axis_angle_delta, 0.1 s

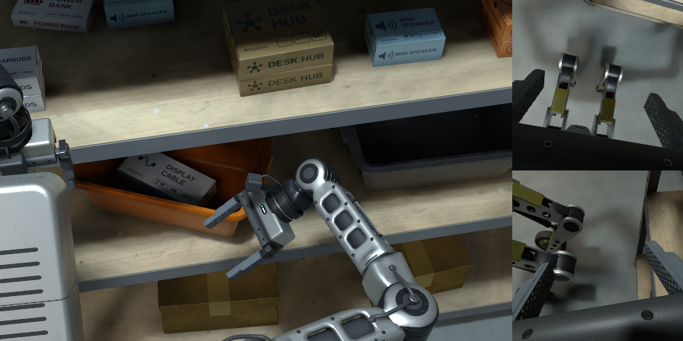R 376 -266 211, -16 81 -56, 98 22 3, 100. L 373 13 472, 0 0 -100, 0 -100 0, 110. Camera -384 -195 1495, 58 -10 -81, -17 -99 0

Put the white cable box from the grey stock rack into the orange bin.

done
